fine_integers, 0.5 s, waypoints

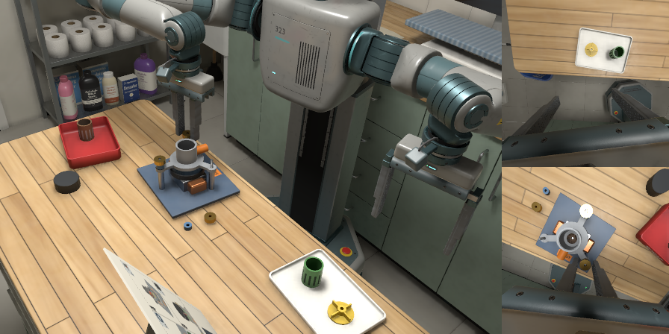R 496 -54 103, 0 0 -100, 9 -100 0, 35. L 500 519 167, 0 0 -100, 0 -100 0, 128. Camera 1188 658 777, -63 -47 -62, -63 78 5
49567,-5361,10309,31366,1376,-41,3466,50007,51900,16742,31366,-14,16,12800

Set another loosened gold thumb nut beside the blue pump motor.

49549,-5336,10355,25454,-18373,1,3466,50008,51909,16746,31365,-15,20,12800
